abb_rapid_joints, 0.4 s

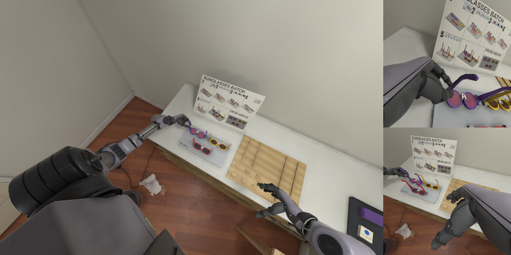R joints 9 31 117 -120 100 -159, 365 -174 1144, -43 37 -82, 90 28 -34, 96, tips 15 -12 123, 26 105 124, 5 106 125, -16 106 122, -40 102 103. L joints -5 27 82 71 -35 22, 473 346 894, 27 -78 -57, -86 -46 21, 1, tips 15 -34 124, 21 -56 126, 5 -45 63, -12 -43 55, -28 -40 51. Torso joints 716. Base. Head 46 65. Camera 202 43 1727, 29 30 -91, 71 -70 0
T_ROB_R: MoveAbsJ [8.6,30.9,117.3,-119.9,100.2,-158.5], vmax, fine, tool0;
T_ROB_R: g_MoveTo 96.0;
T_ROB_R: Set_thumb [15.0,-12.1,123.1];
T_ROB_R: Set_index [25.9,105.4,124.4];
T_ROB_R: Set_middle [5.0,106.3,125.3];
T_ROB_R: Set_ring [-16.1,106.2,121.7];
T_ROB_R: Set_little [-39.7,102.0,103.2];
T_ROB_L: MoveAbsJ [-5.3,26.8,82.0,70.8,-34.7,22.2], vmax, fine, tool0;
T_ROB_L: g_MoveTo 1.1;
T_ROB_L: Set_thumb [14.5,-34.4,124.1];
T_ROB_L: Set_index [21.2,-56.1,125.7];
T_ROB_L: Set_middle [5.0,-45.0,62.5];
T_ROB_L: Set_ring [-11.8,-42.9,55.5];
T_ROB_L: Set_little [-27.7,-40.1,50.7];
Set_torso [716.3];
Set_base [0.0,0.0,0.0];
Set_head [45.5,65.1];

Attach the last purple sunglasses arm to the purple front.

T_ROB_R: Set_thumb [15.0,-12.0,123.1];
T_ROB_R: Set_ring [-16.1,106.2,121.8];
T_ROB_L: MoveAbsJ [-5.0,26.4,80.8,71.5,-34.6,20.7], vmax, fine, tool0;
T_ROB_L: g_MoveTo 0.0;
T_ROB_L: Set_thumb [20.5,-61.4,113.1];
T_ROB_L: Set_index [19.2,-30.5,112.7];
T_ROB_L: Set_middle [5.0,-44.2,63.1];
T_ROB_L: Set_ring [-11.6,-42.1,56.3];
T_ROB_L: Set_little [-27.8,-40.1,51.7];
